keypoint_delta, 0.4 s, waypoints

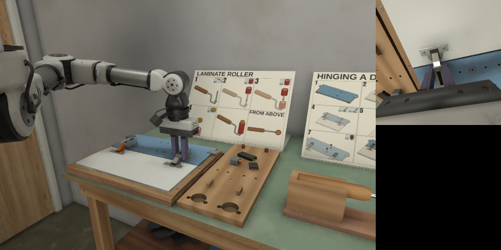R -36 314 694, 0 100 0, -86 0 50, 19. Base. Camera 344, -1 30 95, 100 4 0

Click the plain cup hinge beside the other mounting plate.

R499514499484500511517500492 B500500500
